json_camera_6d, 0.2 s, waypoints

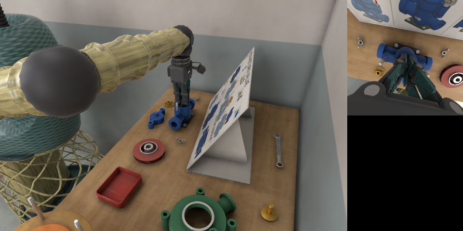R 33 -65 902, 5 81 58, -42 54 -73, 5. Camera 569, -4 -82 -58
{"arm": {"position": [0.033, -0.065, 0.902], "rotation": [0.905, 0.211, -0.368, -0.422, 0.541, -0.727], "gripper": 0.005}}

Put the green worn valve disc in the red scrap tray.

{"arm": {"position": [0.033, -0.071, 0.898], "rotation": [0.905, 0.210, -0.369, -0.422, 0.543, -0.726], "gripper": 0.000}}
